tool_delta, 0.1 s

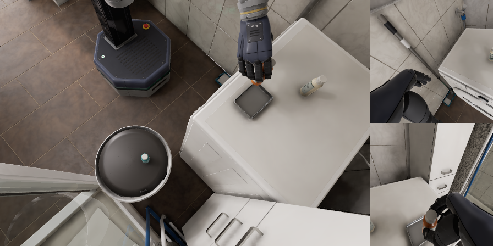R 249 472 299, 46 88 -11, -14 -5 -99, 25, tips 15 28 124, 21 68 125, 4 69 125, -13 63 121, -28 65 109. L 252 346 569, -8 99 -15, -95 -12 -28, 96, tips 15 12 123, 21 -106 124, 4 -106 125, -13 -107 122, -28 -104 102. Camera 1461, 7 95 29, 100 -8 0

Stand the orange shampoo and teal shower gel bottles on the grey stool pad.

R495504498500500500486t502517495i499488497m500495498r500500500l500501500 L500500500
